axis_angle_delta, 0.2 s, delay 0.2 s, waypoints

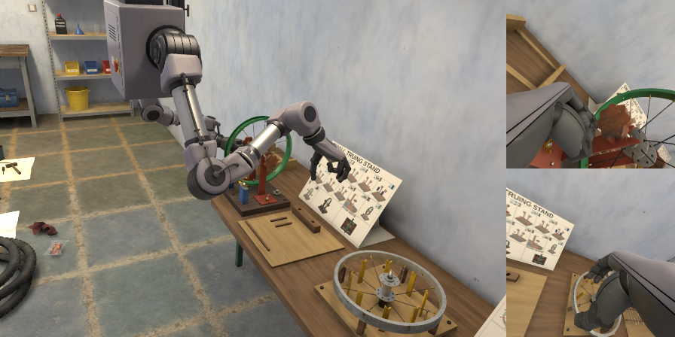R 439 -420 360, 0 0 -100, 93 -37 0, 64, tips 14 7 124, 24 86 125, 5 87 126, -11 40 66, -27 38 60. L 495 228 184, 19 -98 -6, -94 -20 26, 0, tips 21 -43 81, 20 -44 124, 5 -43 74, -11 -40 66, -27 -37 60. Base. Camera -267 -1247 871, 43 80 -42, 89 -45 6

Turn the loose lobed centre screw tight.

right position: 0.2 0.0 0.1; rotation: 0.53 0.85 -0.02 0.4; gripper: 6.6; thumb: 0.0 0.0 0.0; index: 0.0 0.0 0.0; middle: 0.0 0.0 0.0; ring: 0.0 0.1 -0.1; little: 0.0 0.0 0.0
left position: 2.2 0.0 4.7; rotation: -0.58 -0.82 -0.01 0.6; thumb: 0.0 -0.2 0.0; index: 0.1 -0.6 0.2; middle: 0.0 0.0 0.1; ring: 0.0 0.0 0.1; little: 0.0 0.0 0.0
base: 0.0 0.0 0.0
